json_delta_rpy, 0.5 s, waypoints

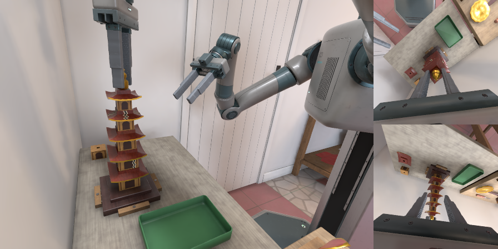R 555 149 267, 42 64 -64, -84 54 0, 56. L 665 317 324, 0 0 -100, -20 98 0, 39. Base. Camera 403 718 396, 22 -91 -35, -96 -26 6

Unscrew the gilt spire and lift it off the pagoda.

{"right": {"position": {"x": -0.1, "y": -0.1, "z": 0.1}}, "left": {"position": {"x": -0.5, "y": 0.5, "z": 0.5}, "rotation": {"roll": -0.2, "pitch": -0.1, "yaw": -68.8}}, "base": {"forward": 0.0, "left": -0.1, "turn_left": 0.0}}
